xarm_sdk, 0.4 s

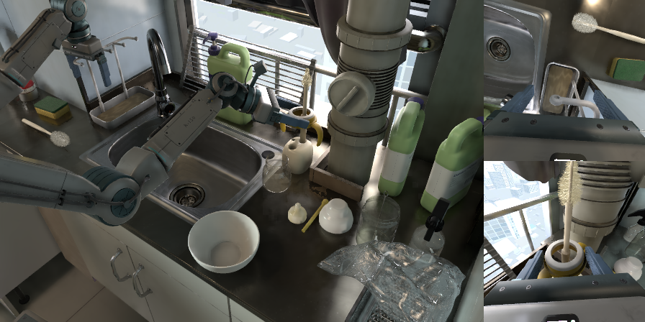R 792 -540 153, 47 -78 -40, -82 -56 12, 76. L 704 77 160, 0 0 -100, 0 100 0, 110. Camera -9 -841 744, 65 39 -66, 48 -88 -4
right.set_servo_cartesian([792.5, -539.9, 153.0, 163.9, -65.1, -41.1])
right.set_gripper_position(585)
left.set_servo_cartesian([704.2, 77.4, 160.5, 179.9, -0.1, -179.9])
left.set_gripper_position(850)

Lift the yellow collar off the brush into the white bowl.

right.set_servo_cartesian([794.2, -542.2, 230.2, 181.2, -61.6, -65.6])
right.set_gripper_position(557)
left.set_servo_cartesian([704.2, 77.5, 160.5, 180.0, -0.1, -179.9])
